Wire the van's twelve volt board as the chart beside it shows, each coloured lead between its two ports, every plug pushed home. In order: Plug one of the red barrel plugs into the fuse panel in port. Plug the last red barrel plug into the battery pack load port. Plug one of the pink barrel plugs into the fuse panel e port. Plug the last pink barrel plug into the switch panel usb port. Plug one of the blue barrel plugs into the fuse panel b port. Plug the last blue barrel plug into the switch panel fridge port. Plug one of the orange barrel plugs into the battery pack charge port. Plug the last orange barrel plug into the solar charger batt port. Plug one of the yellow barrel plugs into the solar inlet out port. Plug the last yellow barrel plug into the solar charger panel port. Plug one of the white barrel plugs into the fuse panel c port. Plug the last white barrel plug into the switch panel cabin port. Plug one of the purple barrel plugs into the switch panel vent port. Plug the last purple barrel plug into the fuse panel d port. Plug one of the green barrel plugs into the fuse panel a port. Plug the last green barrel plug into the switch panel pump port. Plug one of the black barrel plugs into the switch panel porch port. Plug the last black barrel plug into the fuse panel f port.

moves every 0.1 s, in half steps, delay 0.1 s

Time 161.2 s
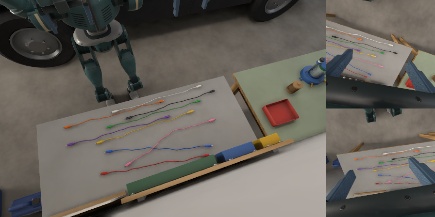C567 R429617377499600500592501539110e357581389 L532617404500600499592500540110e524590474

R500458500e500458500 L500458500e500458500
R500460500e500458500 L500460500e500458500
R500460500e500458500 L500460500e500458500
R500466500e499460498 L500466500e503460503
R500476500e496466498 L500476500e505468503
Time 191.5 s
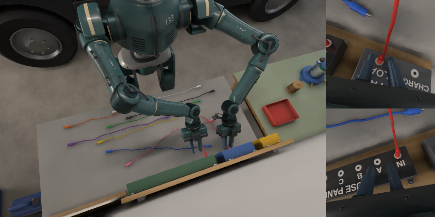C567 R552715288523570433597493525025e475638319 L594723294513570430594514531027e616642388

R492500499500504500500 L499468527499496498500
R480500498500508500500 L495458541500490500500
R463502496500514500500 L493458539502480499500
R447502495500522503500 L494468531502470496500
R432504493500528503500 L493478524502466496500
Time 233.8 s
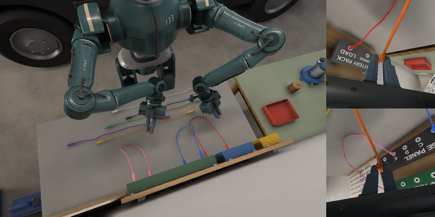C567 R498696306490570430597491477011e444628309 L583707329557571459558501582012e607621374

R610468490500472497500 L559498475500534500500e557526601
R610470492500470497500 L559504477500534500500e548526600
R610470492499470496500 L557510481498534501500e536528595
R613470493501470494500 L556514483498534501500e529530592
R610472495500472497500 L554520487498534501500e520530582
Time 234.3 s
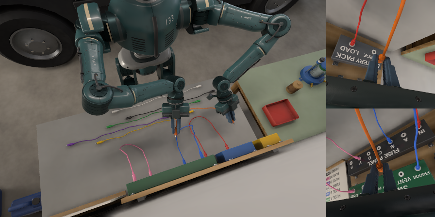C567 R527688304510570430599489503011e458623312 L600707323543571444579500561012e621628400

R610470495500472497500e529494510 L554522487500534500500e513528572
R606476493500472497500e545494517 L551526487500532500500e509528552
R589488486500478497500 L543530483500526500500e502524527
R572500480500484497500 L535530476498520501500e499524508
R545508476500490497500 L524526475498512501500e498522494
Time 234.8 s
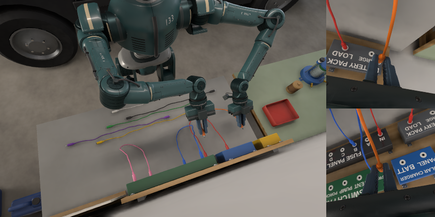C567 R555682302528570435596487526011e470622317 L614713320526571434593499536012e624635415

R520512481 L513518481
R504508489500498500500
L500500497
L499500498
hold
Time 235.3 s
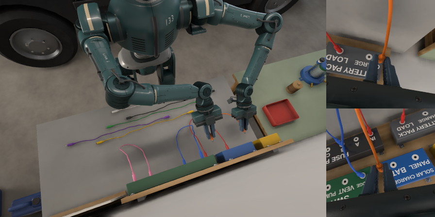C567 R561684298531570436594486531011e473624318 L617717316522571433595500531012e624638414

R500500500
hold
R510504497 L495504491
R524510491 L491512479
R540518483499500498500 L487520462
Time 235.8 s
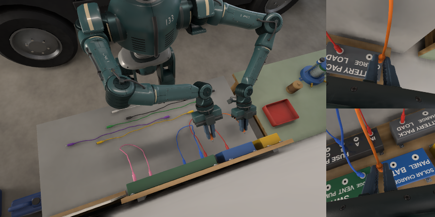C567 R562684298531570436594486531011e474624318 L617718315522571433595500531012e623638413

R552522475 L485524450499500498500
R546518470 L489520449
R530510470 L500512459
R515502475 L504502471
R508498481 L506498479
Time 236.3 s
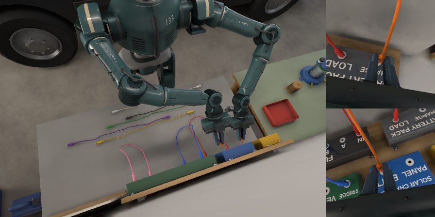C567 R572688292531570436594486531011e482630323 L614723304523570432595500532012e621642401

R505498475 L511496475
R507496461497500500500 L516492463497500500500
R505496459 L519490464495500497500
R505496465
R503496482496502498500 L511492485495498497500
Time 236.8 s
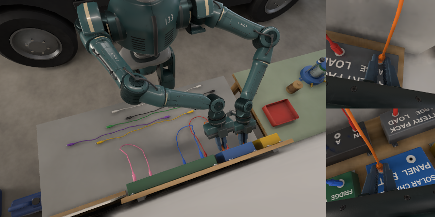C567 R574688287532571437594486532012e484631324 L615723299521571433595501531012e619642396

R502500493 L506496495496498498500
R500500497 L504496499
R502500496499500498500
R501500494
hold
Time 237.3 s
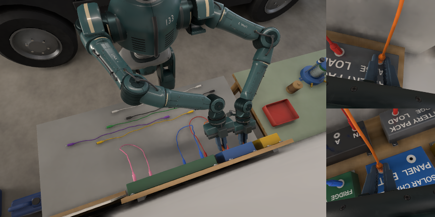C567 R574688287532570436594486531011e483631324 L615723299522570432595500531012e619642397

R502502499500500500500 L500502500500500500500
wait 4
R500500500 L500500500
hold
hold
hold
R500500500500500500514 L500500500500500500514
hold
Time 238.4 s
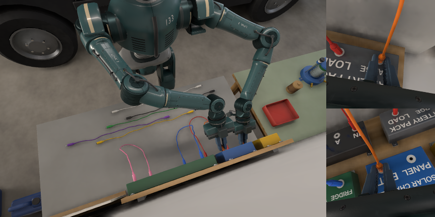C567 R574688287532570436594486531012e483631324 L615723299522570432595501531012e619642397

hold
hold
R500496503 L500496503
R495486509 L499484511
R482474520500504500500 L492470525499498498500
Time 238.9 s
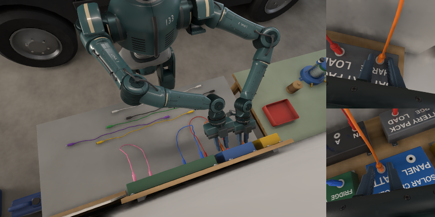C567 R574688287532570436594486531025e483631324 L615722300522570432595500531026e619642397

R463466528498508501500 L482458541499492498500
R440468528498514501500 L472452551502486499500
R416482520500524503500 L464454553502478499500
R398496508500532503500 L457462551503470497500
R388506499500536503500 L454470548503464497500
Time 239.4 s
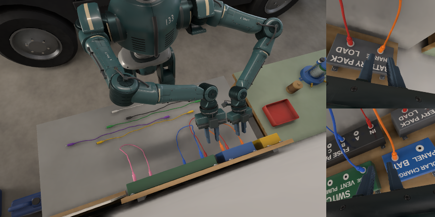C567 R562681293525570433597487522025e476623320 L610712310529570435592499540026e622639406

R382512496501538504500 L448474548503462497500
R380514495501540504500 L447478549502462499500
R381516497501540504500 L445484550502462499500e486506452
R382518498501540504500 L443490550502462499500
R382522498501540504500 L441494548502462499500
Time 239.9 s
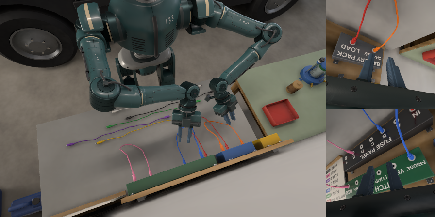C567 R529684293497570429598489486025e463621314 L595705324551570450571498570026e620640400

R382526498502540506500 L437502549502462499500
R383528500502538506500 L434506546502462499500e458522421
R386532503501538504500 L435512543502462499500e450510414
R386536506503538503500e452500492 L435514540499462498500e442508413
R385540509503538503500e452502495 L435516535499462498500e438508419
